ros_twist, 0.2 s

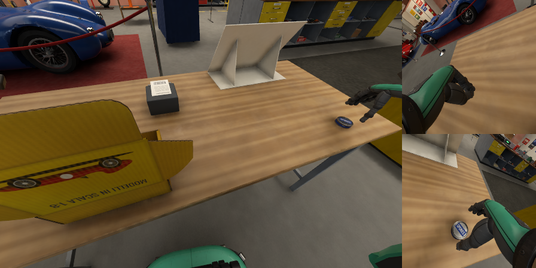R 528 -681 855, 5 14 -99, 94 -33 0, 89, tips 15 -5 124, 21 99 126, 4 99 125, -12 101 122, -28 100 105. L 501 443 870, 2 -2 -100, -74 -67 0, 0, tips 13 -40 124, 22 -49 125, 4 -51 125, -12 -50 122, -28 -53 109. Base. Head -9 35. Camera 189 -13 1192, 64 -12 -76, -15 -99 4

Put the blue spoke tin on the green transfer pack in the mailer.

right_twist: {linear: {x: 0.001, y: 0.005, z: -0.184}, angular: {x: 0.00, y: 0.00, z: 0.00}}
right_gripper: {position: 0.082}
right_thumb: {thumb_x: 0.001, thumb_y: 0.010, thumb_z: 0.001}
right_index: {index_x: 0.000, index_y: 0.004, index_z: 0.001}
right_middle: {middle_x: 0.000, middle_y: -0.014, middle_z: 0.000}
right_ring: {ring_x: 0.000, ring_y: -0.008, ring_z: 0.000}
right_little: {little_x: 0.000, little_y: 0.000, little_z: 0.000}
left_twist: {linear: {x: 0.000, y: 0.000, z: 0.000}, angular: {x: 0.00, y: 0.00, z: 0.00}}
left_gripper: {position: 0.000}
left_thumb: {thumb_x: 0.000, thumb_y: 0.000, thumb_z: 0.000}
left_index: {index_x: 0.000, index_y: 0.000, index_z: 0.000}
left_middle: {middle_x: 0.000, middle_y: 0.000, middle_z: 0.000}
left_ring: {ring_x: 0.000, ring_y: 0.000, ring_z: 0.000}
left_little: {little_x: 0.000, little_y: 0.000, little_z: 0.000}
cmd_vel: {linear: {x: 0.000, y: 0.000}, angular: {z: 0.00}}
head: {pan: 0.00, tilt: 0.00}
